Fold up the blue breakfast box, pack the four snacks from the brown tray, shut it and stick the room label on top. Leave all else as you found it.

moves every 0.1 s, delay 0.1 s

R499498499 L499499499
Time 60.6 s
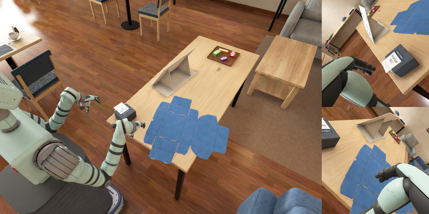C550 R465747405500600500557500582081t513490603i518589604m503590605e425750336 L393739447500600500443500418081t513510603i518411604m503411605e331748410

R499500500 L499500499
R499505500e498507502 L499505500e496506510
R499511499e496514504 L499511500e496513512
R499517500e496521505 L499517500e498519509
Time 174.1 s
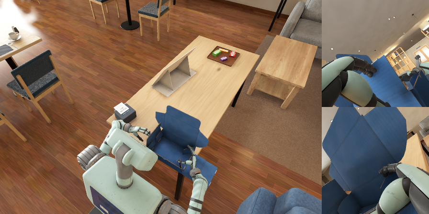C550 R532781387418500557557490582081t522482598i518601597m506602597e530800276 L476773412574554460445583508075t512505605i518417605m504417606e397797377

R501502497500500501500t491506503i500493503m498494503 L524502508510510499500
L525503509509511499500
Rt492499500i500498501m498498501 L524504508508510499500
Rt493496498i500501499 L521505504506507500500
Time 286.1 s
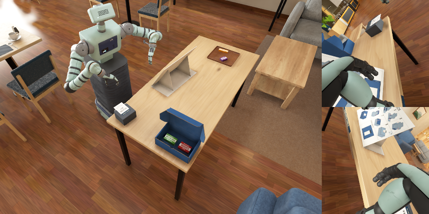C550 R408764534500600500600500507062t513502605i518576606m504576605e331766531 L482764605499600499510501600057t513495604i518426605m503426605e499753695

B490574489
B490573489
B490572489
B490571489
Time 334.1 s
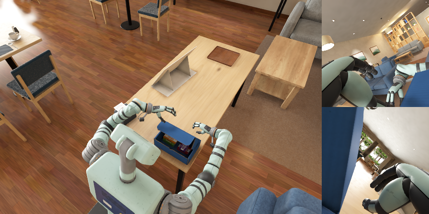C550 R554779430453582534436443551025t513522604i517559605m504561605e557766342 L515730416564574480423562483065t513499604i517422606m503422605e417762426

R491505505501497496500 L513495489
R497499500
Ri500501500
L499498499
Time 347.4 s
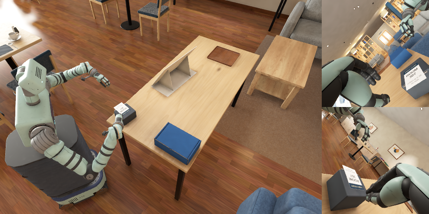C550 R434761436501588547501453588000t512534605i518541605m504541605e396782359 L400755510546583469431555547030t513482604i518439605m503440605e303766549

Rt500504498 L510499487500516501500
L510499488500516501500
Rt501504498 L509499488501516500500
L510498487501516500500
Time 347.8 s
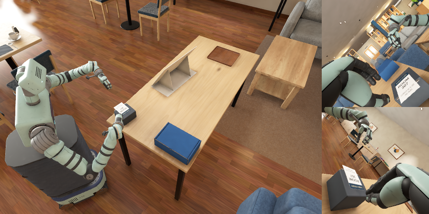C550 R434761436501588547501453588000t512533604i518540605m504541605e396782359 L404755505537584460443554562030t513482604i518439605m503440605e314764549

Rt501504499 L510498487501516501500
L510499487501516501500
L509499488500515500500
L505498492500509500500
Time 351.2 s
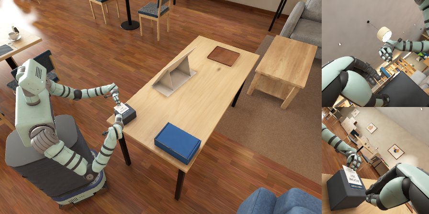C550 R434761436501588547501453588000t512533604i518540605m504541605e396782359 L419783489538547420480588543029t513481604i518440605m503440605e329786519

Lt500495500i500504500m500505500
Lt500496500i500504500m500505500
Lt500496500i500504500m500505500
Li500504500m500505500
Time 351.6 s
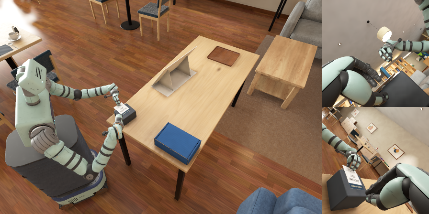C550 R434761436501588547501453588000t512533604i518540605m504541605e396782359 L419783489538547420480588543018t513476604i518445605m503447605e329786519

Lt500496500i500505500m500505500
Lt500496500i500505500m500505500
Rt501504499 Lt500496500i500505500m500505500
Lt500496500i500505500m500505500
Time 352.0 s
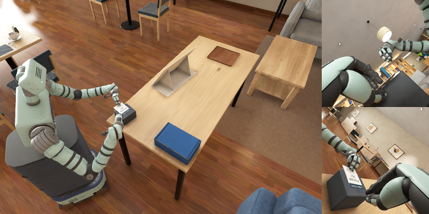C550 R434761436501588547501453588000t512533604i518540605m504541605e396782359 L419783489538547420480588543008t513472604i518450605m503452605e329786520

Lt500496500i500505500m500501500
Lt500496500i500505500
L499499499t500496500i500505500
Li500500499
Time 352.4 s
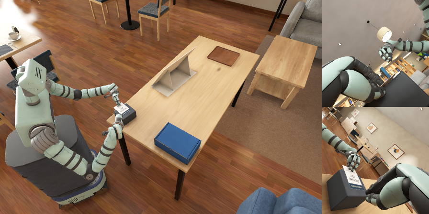C550 R434761436501588547501453588000t512533604i518541605m504541605e396782359 L419783489538547420480588543002t513468605i518454606m503453606e329786520

Lt500495498i499505498m500503499
Lt501490496i499508496m500505498
Lt501487494i499511495m500506497
Lt501488495
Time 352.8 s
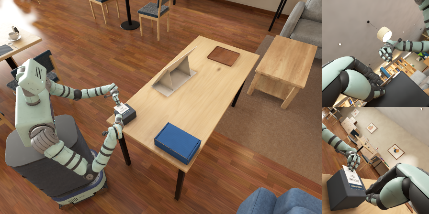C550 R434761436501588547501453588000t512533604i518541605m504541605e396782359 L419783489538547420480588542000t513466604i518455606m503454606e329786519

L498496501i499510496
L497493502
L495490504
L493489506
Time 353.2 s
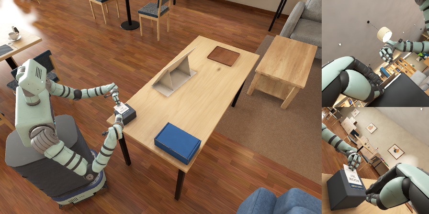C550 R434762436501588547502453588000t512533604i518541605m504541605e396782359 L418781489538547421480588543000t513465603i518456605m503456605e329786520

L492487506
L493486506
L493486506
Ri500499499 L493485506
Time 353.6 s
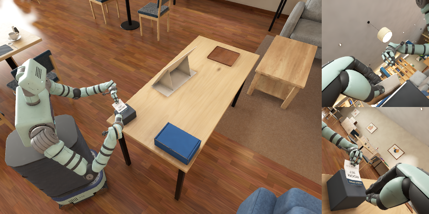C550 R434761436501588547501453588000t512533604i518541605m504541605e396782359 L416776492538547421480588543000t513465603i518457605m503456605e326785523

L492483507
L490481507
L490481507
L490480508
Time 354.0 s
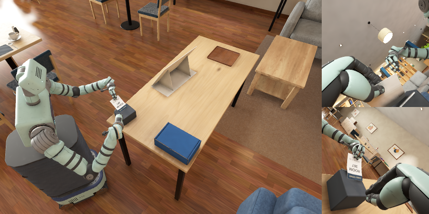C550 R434761436501588547501453588000t512533604i518540605m504541605e396782359 L412768495538548421480588543000t513465603i518457605m503456605e324784527

Ri500501500 L489478509
L487476511
L485472513
L484470514500499500500
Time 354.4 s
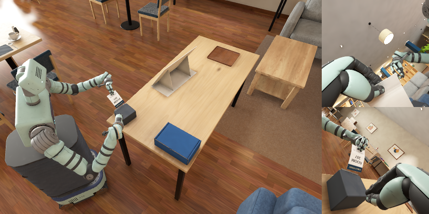C550 R434761436501588547501453588000t512533604i518540605m504541605e396782359 L407759500538548421480588543000t513465603i518457605m503456605e320781533

L487473511499493499500
L492477508499487499500
L494479506500484500500
L494479506500483500500
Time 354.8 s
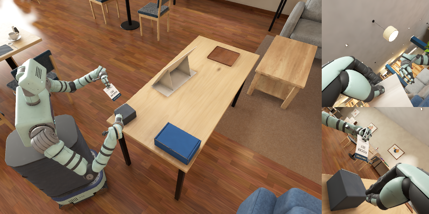C550 R434761436501588547501453588000t512533604i518540605m504541605e396782359 L403747505551548429472588539000t513465603i518457605m503456605e313780536

Rt500503499 L493479506500484500500
L493480506499484499500
Ri500501500 L494480505499483499500
L494479505500483500500
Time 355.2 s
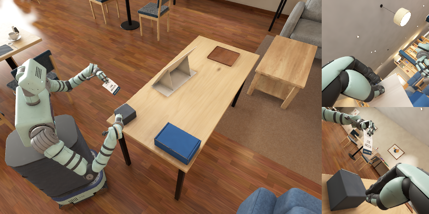C550 R434761436501588547501453588000t511533604i518540605m504541605e396782359 L401739509568547444463588530000t513465603i518457605m503456605e304779538

L494479505500484500500
L494480506500484499500e487489510
L494480505500484499500e490490509
L495480504500485500500
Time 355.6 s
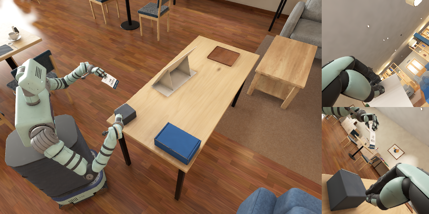C550 R434761436501588547501453588000t511533604i518540605m504541605e396782359 L399731512578547460458588522000t513465603i518457605m503456605e298774544

L497487502500490499500
L498495501
hold
hold
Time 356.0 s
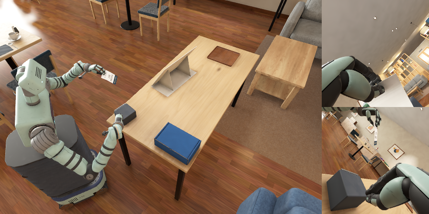C550 R434761436501588547501453588000t511533604i518540605m504541605e396782359 L399727513583547470456588516000t513465603i518457605m503456605e298773544

hold
hold
L499498499
Ri501502500 L499498498
hold
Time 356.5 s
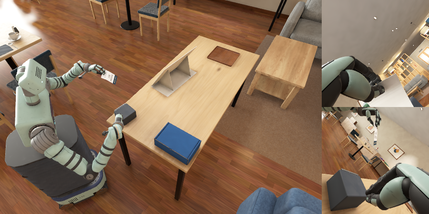C550 R434761436501588547501453588000t511533604i518540605m504541605e396782359 L398727513583547470456588516000t513465603i518457605m503456605e298774544

hold
hold
B500499500
B501495502
B502489505
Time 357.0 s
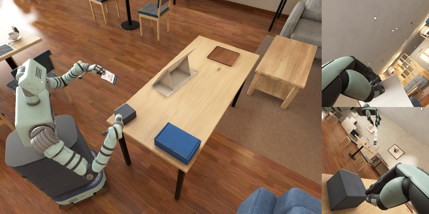C550 R434761436501588547501453588000t511533604i519540605m504541605e397782358 L398727513583547470456589516000t513465603i518457605m503456605e298774543

Ri500501500 B503483507
B504477509
B506471511
B507466514
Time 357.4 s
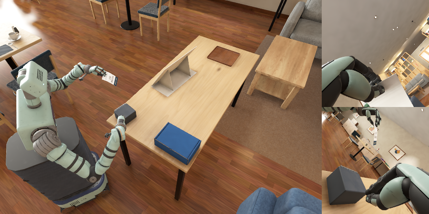C550 R439761432499588547499453588000t511533604i518540605m504541605e405782352 L402727507584547472456588515000t513465603i518457605m503456605e301774535

B507461516
B508456518
B510452519
L500498498 B511448521
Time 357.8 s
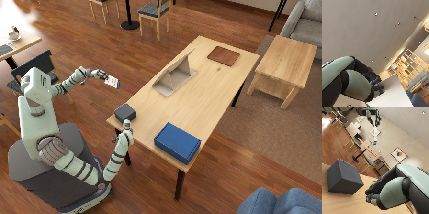C550 R450761423497588547494453588000t511533604i518540605m504541605e420782342 L408727496585547477455589512000t513465603i518457605m503456605e306774519

B511444523
Lt502491497i499509496m501503499 B512440524
B512438525
B513435526
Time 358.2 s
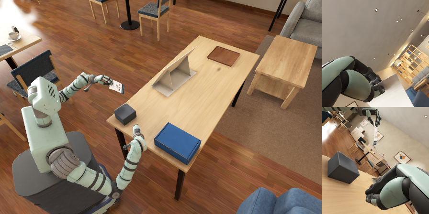C550 R468761411493588546486453587000t511533604i518540605m504541605e442782330 L421727480587547484454588509000t513465603i517457605m504455605e315773497

B514433527
B514431528
B514430528
B515430529
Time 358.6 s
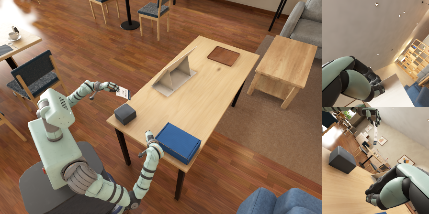C550 R488761400489588546479453586000t511533604i518540605m504541605e468782317 L434727465588547492454588505000t513465603i517457605m504455605e327773473

B515430529
Ri500501500 B514430528
B514431528
B514433527
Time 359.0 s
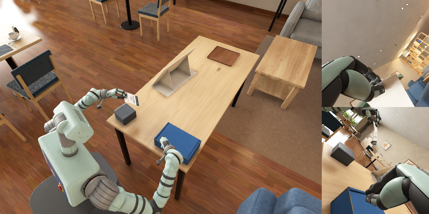C550 R506761392485588545472453584000t511533604i518540605m504541605e496782307 L447727453588547499453588501000t513465603i517457605m504455605e342773449

B513434526
B513436526
B513440525
B512443523
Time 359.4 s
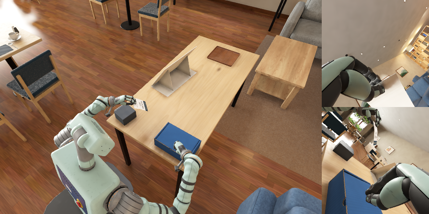C550 R525761385482588543466453581000t511533604i518540605m504541605e522782299 L462727441588547506453588497000t513465603i517457605m504455605e357773429

B510446522
B509450520
B509455518
B508460517
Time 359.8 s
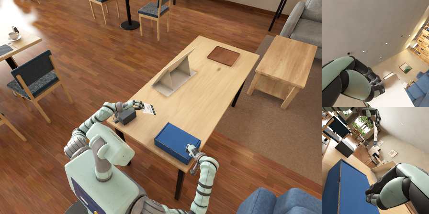C550 R542761380479588542460453579000t511533604i518540605m504541605e543782295 L476727431588547512454588494000t513465603i517457605m504455605e370773414

B507464515
B506469512
B505475510
B504481508
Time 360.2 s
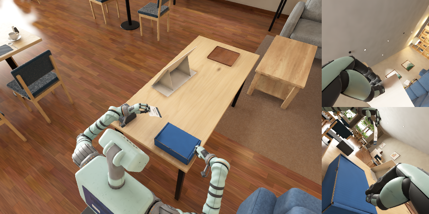C550 R551762378477588541457453577000t511533604i518540605m504541605e556782293 L483727427587547515454588492000t513465603i517457605m504455605e379773405

B502487505
B501493503
hold
hold
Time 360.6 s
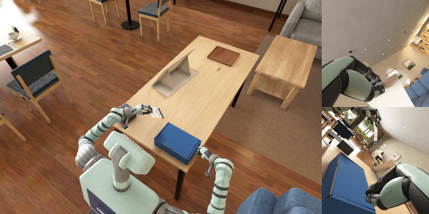C550 R553761378477588541457453577000t511533604i518540605m504541605e560782293 L484727426587547516454588492000t513465603i517457605m504455605e381773403

hold
hold
hold
R502500506500499500500 L513508493500496500500
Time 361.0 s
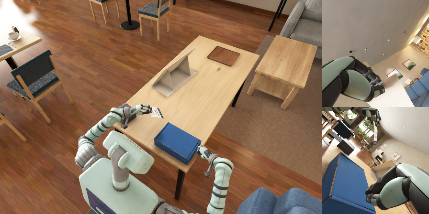C550 R553761378477588541457453577000t511533604i518540605m504541605e560782293 L484727427587547516454588492000t513465603i517457605m504455605e381773403

R503502514499498499500 L526518488500492500500
R504503517499498499500 L530520487500491500500
R505503517 L530520486500491500500e548535473
R504502516499499499500 L530520485500491500500e548532466
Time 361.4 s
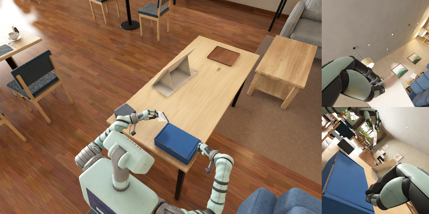C550 R555763386476589539454454576000t511533604i518540605m504541605e560781299 L496736422584547527456588486000t513465603i517457605m504455605e399788394

R503501516499498499500 L529520486500490500500
R503502516500498499500 L529520486500490500500
R504503517500498499500 L529520487500491501500e534515464
R504502517499498499500 L529520487500491501500e525509471
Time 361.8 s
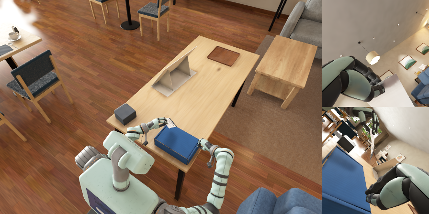C550 R557765393476590537451456575000t511533604i518540605m504541605e561778306 L510746416579547538458588479000t513465603i517457605m504455605e417798376

R503502517 L529520487500491500500e521506473
R503502517499499499500 L529520487500491500500e521504473
R503502515499499499500 L526519487500491500500e520502475
R501500509500499499500t501504499 L516511492
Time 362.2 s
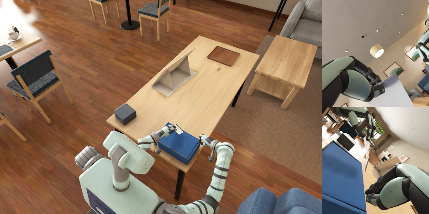C550 R559767401476591534449458575000t511533604i518540605m504541605e561775313 L523756411573547549461588473000t513465603i517457605m504455605e426800364

hold
hold
hold
hold
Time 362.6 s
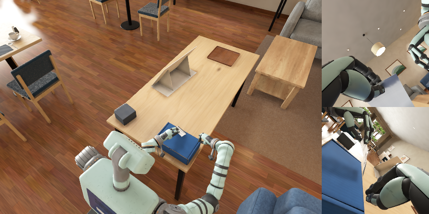C550 R559767402476591535448458575000t512534604i518540605m504541605e561774313 L524756410573547550461588473000t513465603i517457605m504455605e427800363

hold
L498498500
hold
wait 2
L499506500e495500503
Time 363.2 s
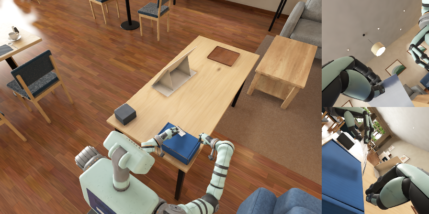C550 R559767402476591535448458575000t512534604i518541605m504541605e561775313 L524756411573547550461588473000t513465603i517457605m504455605e427800363

L499513499e489501505
L498515497e487501504
L496515496e487502502
L495514494e487502501
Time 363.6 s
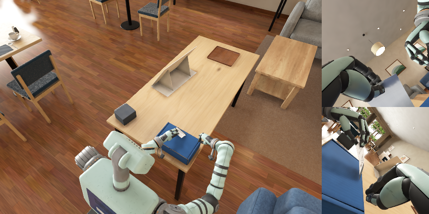C550 R559767402476591535448458575000t512534604i518541605m504541605e560774313 L523763410573547550461588473000t513465603i517457605m504455605e421800364

L495513493e487502500
L495513493e489501495
L494513493e491502490
L494513493e492502487
